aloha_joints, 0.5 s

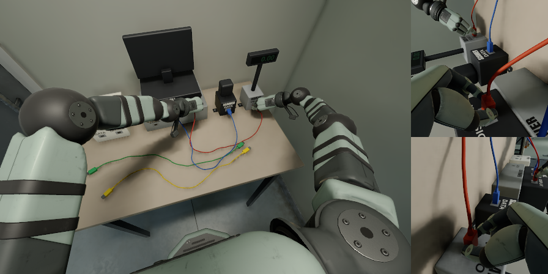R joints 76 45 32 27 -50 -46 -113, 613 -430 43, 67 -1 -74, 3 100 1, 6, tips 13 27 104, 13 54 105, 6 38 53, -8 36 46. L joints 112 -13 26 75 -9 11 -92, 618 -121 131, 72 -2 -69, 3 100 0, 7, tips 13 -26 104, 13 -54 105, 6 -38 53, -8 -36 46. Torso joints 763. Base. Head -17 56. Camera 121 -24 664, 53 -16 -83, -29 -96 0
[1.963, -0.230, 0.459, 1.311, -0.159, 0.200, -1.611, 0.08, 0.013, -0.026, 0.104, 0.013, -0.054, 0.105, 0.006, -0.038, 0.053, -0.008, -0.036, 0.046, 1.318, 0.794, 0.557, 0.478, -0.881, -0.808, -1.968, 0.08, 0.013, 0.027, 0.104, 0.013, 0.054, 0.105, 0.006, 0.038, 0.053, -0.008, 0.036, 0.046, 0.763, 0.000, 0.000, 0.000, -0.298, 0.979]

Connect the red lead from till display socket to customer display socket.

[1.941, -0.261, 0.418, 1.161, -0.163, -0.015, -1.642, 0.00, 0.018, -0.063, 0.084, 0.020, -0.019, 0.085, 0.006, -0.037, 0.053, -0.008, -0.036, 0.047, 1.252, 0.720, 0.812, 0.312, -0.597, -1.068, -2.247, 0.00, 0.016, 0.062, 0.085, 0.020, 0.019, 0.084, 0.006, 0.038, 0.053, -0.008, 0.036, 0.047, 0.763, 0.000, 0.000, 0.000, -0.298, 0.979]
